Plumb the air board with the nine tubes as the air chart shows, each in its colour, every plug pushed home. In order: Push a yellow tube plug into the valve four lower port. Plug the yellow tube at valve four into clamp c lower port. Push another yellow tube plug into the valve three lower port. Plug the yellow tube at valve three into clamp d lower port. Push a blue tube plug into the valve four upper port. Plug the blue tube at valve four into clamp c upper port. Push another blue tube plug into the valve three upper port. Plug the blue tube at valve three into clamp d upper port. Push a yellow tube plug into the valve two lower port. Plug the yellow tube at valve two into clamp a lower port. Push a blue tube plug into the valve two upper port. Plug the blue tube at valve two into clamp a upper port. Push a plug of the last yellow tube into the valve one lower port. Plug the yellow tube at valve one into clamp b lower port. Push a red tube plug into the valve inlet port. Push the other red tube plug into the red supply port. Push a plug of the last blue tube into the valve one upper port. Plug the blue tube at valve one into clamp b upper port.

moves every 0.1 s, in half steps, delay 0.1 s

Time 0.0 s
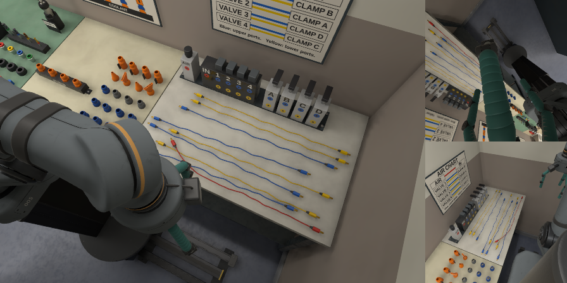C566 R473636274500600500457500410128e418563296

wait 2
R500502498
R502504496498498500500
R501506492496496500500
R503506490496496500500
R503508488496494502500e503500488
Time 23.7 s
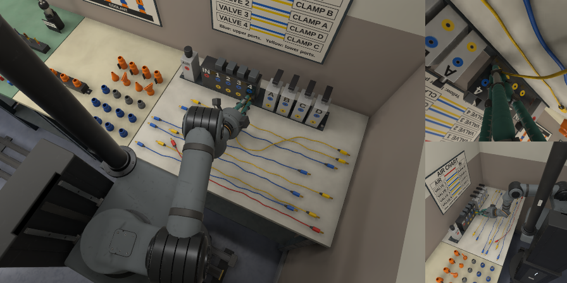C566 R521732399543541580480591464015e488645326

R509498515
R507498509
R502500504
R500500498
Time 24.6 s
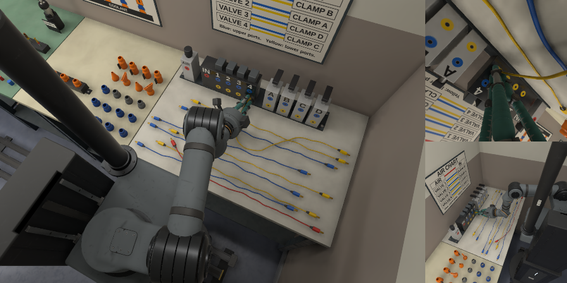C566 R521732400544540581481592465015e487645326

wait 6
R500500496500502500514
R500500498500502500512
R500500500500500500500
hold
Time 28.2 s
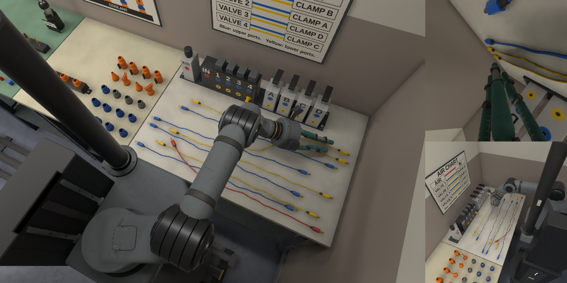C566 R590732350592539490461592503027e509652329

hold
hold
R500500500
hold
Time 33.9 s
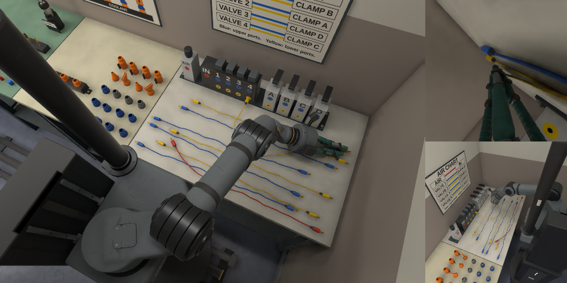C566 R605738348592537491463593504015e517663325

R459436514500474500500
R459446516500470500500
R459456516500466500500
R459462516500464500500
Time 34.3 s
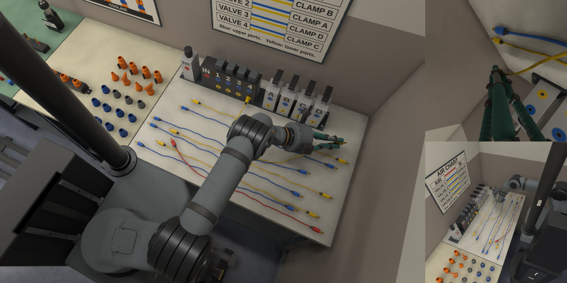C566 R597725351593537508463593497015e513647318

R459466518500464500500
R459470518500464500500
R459478518500464500500
R459484518500464500500
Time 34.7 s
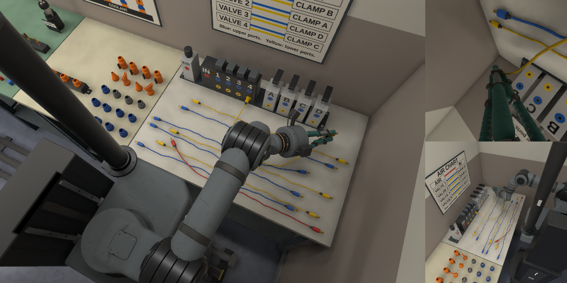C566 R588717354587537532465593487015e510637308

R459490518500464500500
R460496520500464502500
R460506522500462502500
R462512527500462500500
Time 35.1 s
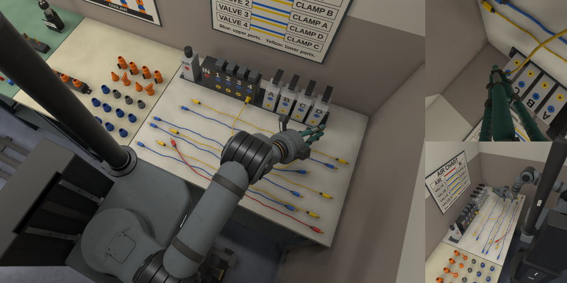C566 R579715357576537553469593479015e511633300

R467522531500462500500
R469528535500462500500
R467532533500462502500
R467534531500464502500
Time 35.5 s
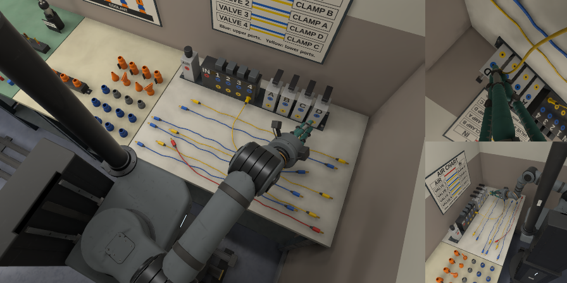C566 R571719364559537571477593471015e515636295

R468540521500466500500
R471546513500470500500
R485544509500480500500
R497534508500490500500
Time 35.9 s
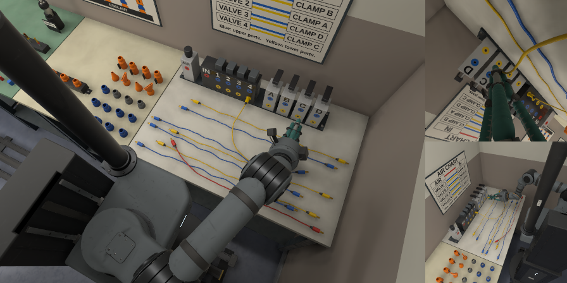C566 R564728368541538583484593466015e521644292

R501520506
hold
hold
hold
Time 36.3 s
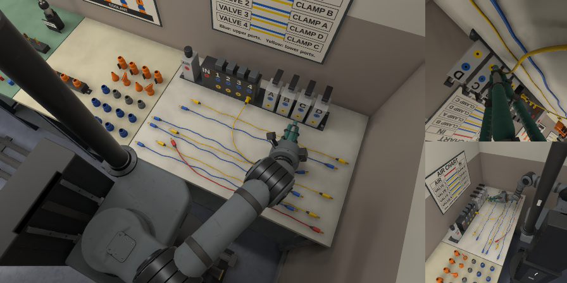C566 R564733370537538585485593465015e523649293

hold
hold
hold
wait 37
R503498506
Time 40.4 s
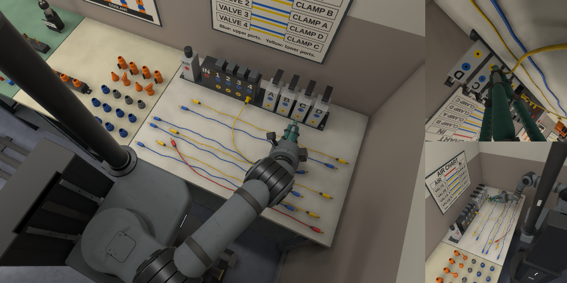C566 R564733370537538585485593465015e523649293

R507498511
R507498515
R507500515
R505498514
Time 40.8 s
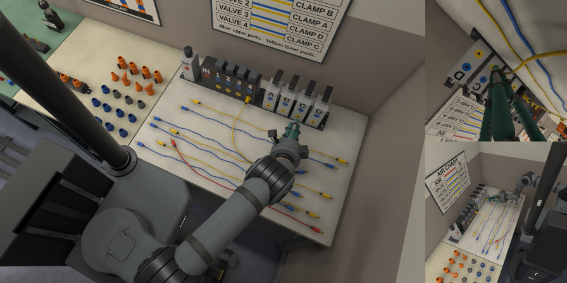C566 R565732372537538585485593465015e523649294

R507498511
R507500511
R507500513
R507500515
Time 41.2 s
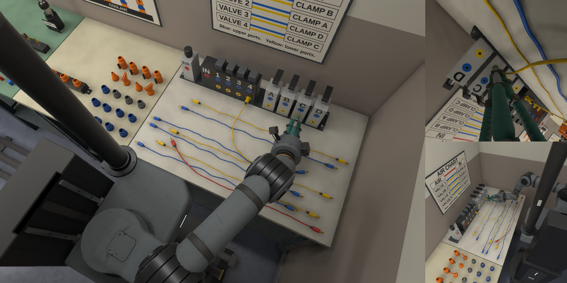C566 R566732374537538585485593465015e524650295

R510498517
R510498519
R510498521
R510498521
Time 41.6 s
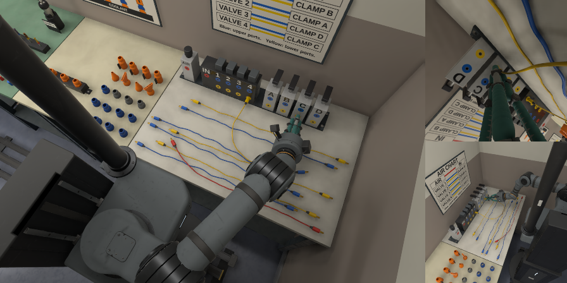C566 R567732376536539585485592465015e524650296

hold
R505498512
R503500506
R500500500
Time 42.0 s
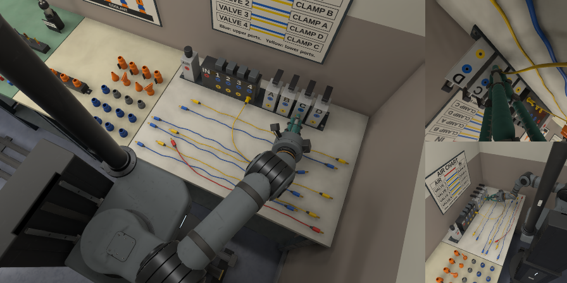C566 R568732377537539585485592465015e524650297

R498500496
hold
hold
hold
R498500496
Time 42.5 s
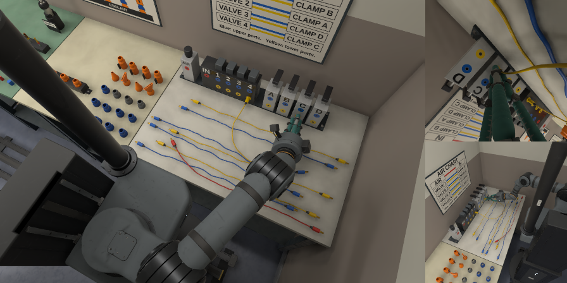C566 R567732376537537585485593465015e524650296

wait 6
R498500498500500500514
R500500500500500500512
R500500500
hold
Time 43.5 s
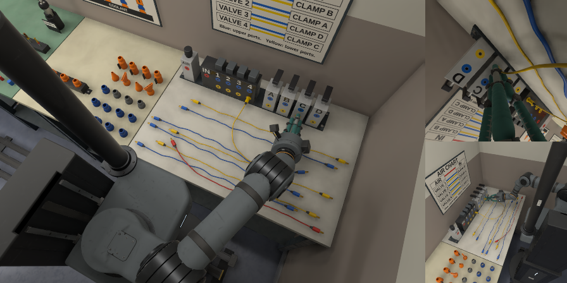C566 R567732376537537585485593466023e524651296

hold
hold
hold
hold
R495486490500498500500
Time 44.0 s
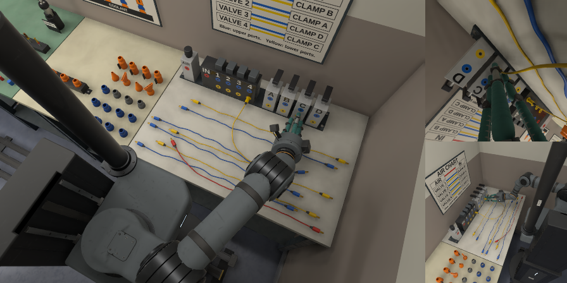C566 R567732376537537585485593465027e524650296

R486470481500494500500
R468454479500486500500
R448450484500478502500
R432466502500470502500
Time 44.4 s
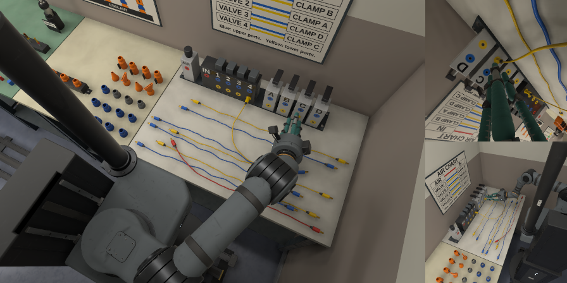C566 R563725373531537587488593464027e524644293

R417486519500464500500
R410496528500464500500
R408496528498464500500
R406498526498462500500
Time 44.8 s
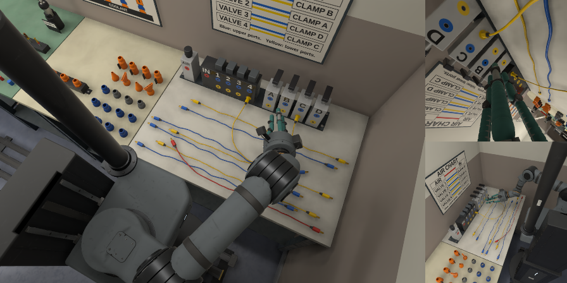C566 R545722376509538592497592462027e523639292

R410500526500462502500
R410500526500462502500
R410500528500464500500
R406502528500464500500
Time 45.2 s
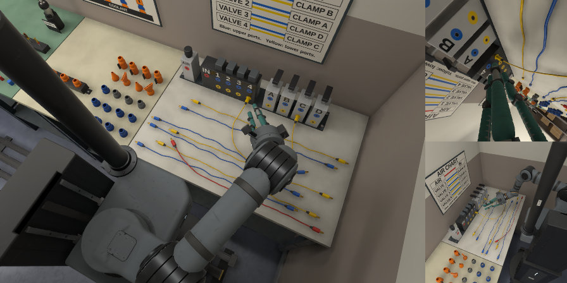C566 R525721381484539591507592462027e523638297

R404506526500464500500
R406506526500464500500
R406508526500464500500
R406512528498464500500
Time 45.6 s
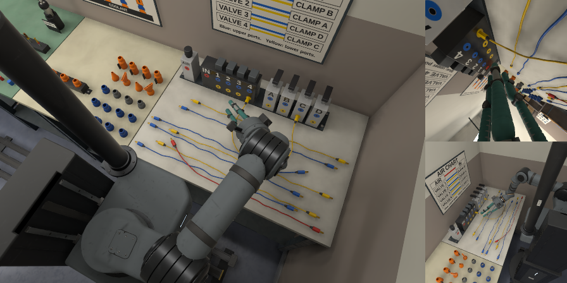C566 R504722387460539583517592465027e520639305

R410518528498466500500
R424532527500472500500
R444544523500476500500
R465546515500484500500
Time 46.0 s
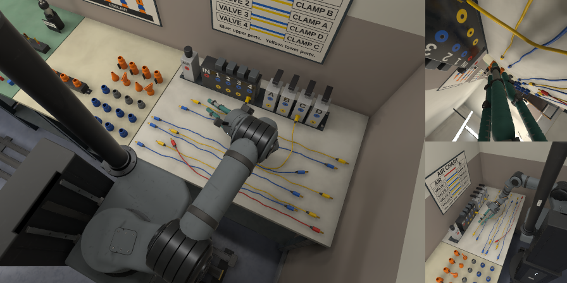C566 R486728392442539571525592470027e516644316

R485538509500492500500
R496520504e496526500
hold
hold
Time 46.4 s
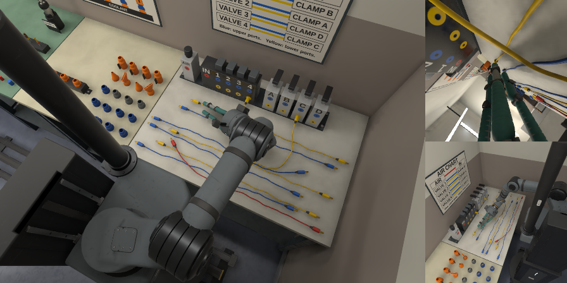C566 R483735394437539567526592471027e515653321

R500500500
hold
hold
hold
R491500511
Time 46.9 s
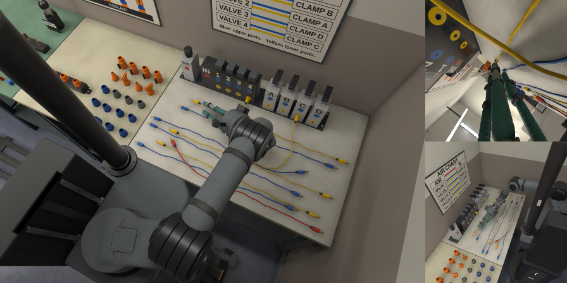C566 R483734394438539568527592471027e515653320

R482502526
R469504541
R466504545
R465510539500502502500
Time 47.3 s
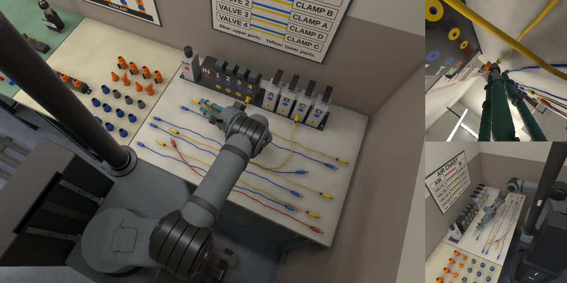C566 R479735399438539568526592471027e512654324

R472518529
R481520518
R487518509
R492512505
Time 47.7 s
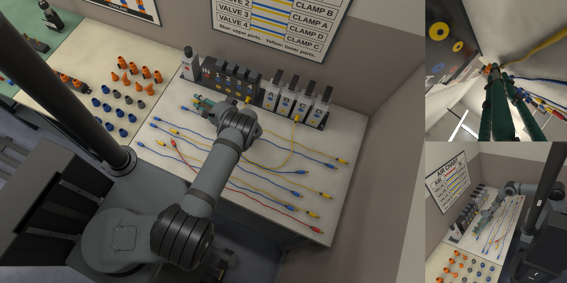C566 R473738405438539568525592471027e507658329

R498510502500500498473
R502510500
R500510498500500500500
hold
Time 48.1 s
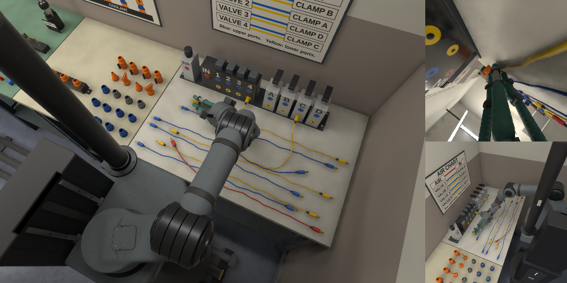C566 R472740406438539568526592471021e507660330

hold
hold
hold
hold
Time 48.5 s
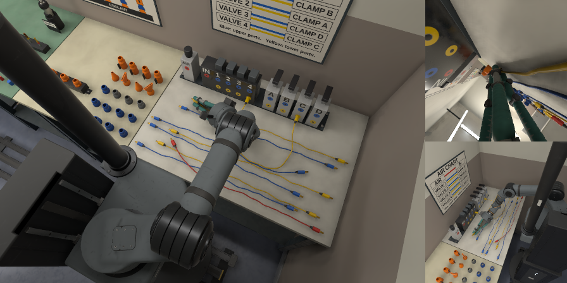C566 R472740406438538568526592472016e507660329

hold
hold
hold
hold
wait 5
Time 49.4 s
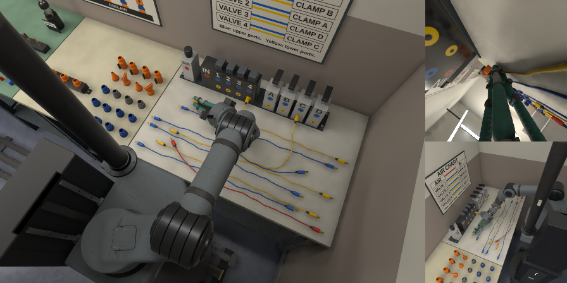C566 R472740406438538568526592472016e507660329

hold
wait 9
R502488498498504500500
R505468494498508500500
R507444487500514500500
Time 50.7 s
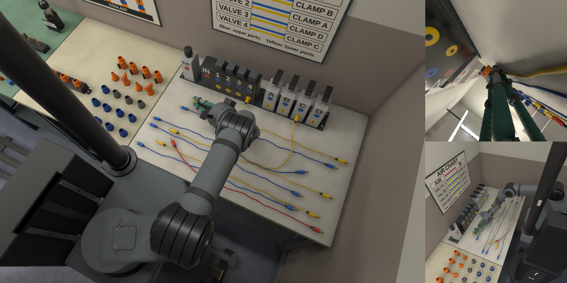C566 R472740406439539569525592471015e506659329

R506432479500522500500
R504440474500528500500
R504454472500530502500
R503464470500532502500
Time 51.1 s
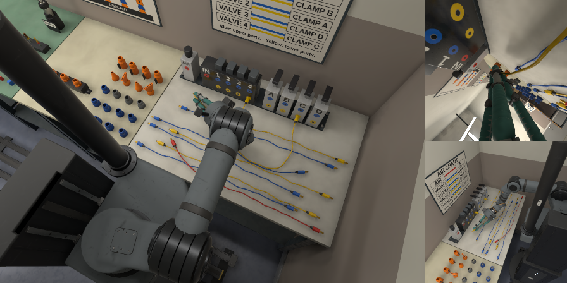C566 R474727402451540578521592466015e502643323

R505468469500534500500e448460456
R510472477500534500500
R517472488500534500500
R529476510500536500500
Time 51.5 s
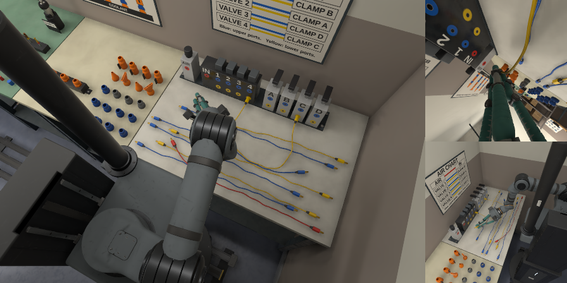C566 R475720395472540588511592462015e492634315

R540482525500536500500
R544488526500536500500
R546490520500536500500
R547498512500536500500
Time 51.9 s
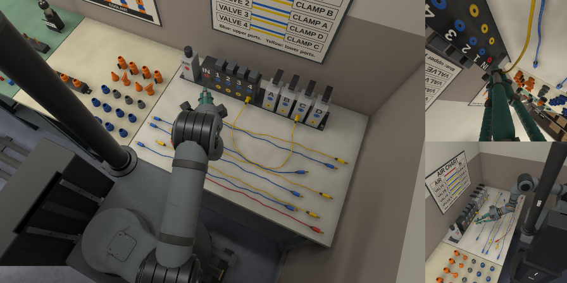C566 R483716399496540592501592460015e484629314

R549506508500536500500
R552518501500536500500
R554530493498536500500
R555536485498536498500
